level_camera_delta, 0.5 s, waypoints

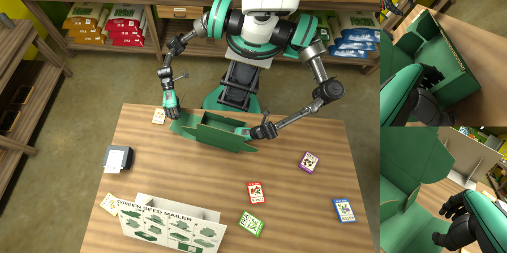R -95 893 476, 25 93 -26, -5 -25 -97, 36, tips 15 21 125, 21 71 126, 4 73 125, -13 73 121, -27 73 109. L 231 979 363, 4 100 -2, 95 -4 -30, 60, tips 14 -10 124, 21 -88 125, 4 -83 125, -13 -84 121, -28 -86 109. Base. Camera 1778, -4 91 41, 100 4 0

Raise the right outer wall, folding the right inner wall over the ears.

R450540550521521478495t500502500i500498500m500497500r500498500l500499500 L503512501500500496498t500500500i500506500m500498501r500500500l500500500 B500500500
